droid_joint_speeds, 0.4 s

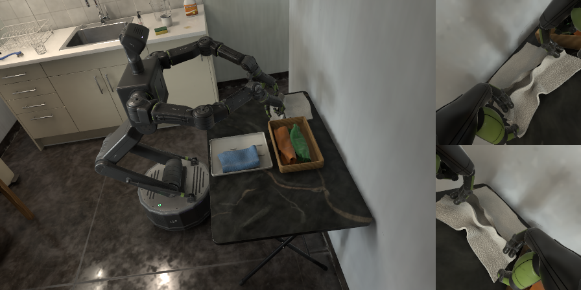R joints 85 20 -85 62 64 -58 34, 677 -86 47, 1 0 -100, 97 24 1, 29, tips 15 25 125, 23 69 125, 6 69 125, -10 40 66, -22 39 59. L joints 95 21 -104 65 75 -51 42, 669 99 47, 0 1 -100, -98 20 0, 29, tips 15 -25 124, 24 -69 125, 6 -69 125, -10 -40 66, -22 -39 60. Torso joints 256. Base. Camera 527 -1379 1029, -10 74 -66, 99 0 -15

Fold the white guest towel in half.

[-0.09, -0.05, -0.01, -0.09, -0.05, 0.08, -0.01, 0.70, 0.000, 0.000, 0.000, 0.000, 0.000, 0.000, 0.000, 0.000, 0.000, 0.000, 0.000, 0.000, 0.000, 0.000, 0.000, -0.10, -0.02, -0.01, -0.04, -0.08, 0.07, 0.03, 0.70, 0.000, 0.000, 0.000, 0.000, 0.000, 0.000, 0.000, 0.000, 0.000, 0.000, 0.000, 0.000, 0.000, 0.000, 0.000, 0.000, 0.000, 0.000, 0.000]
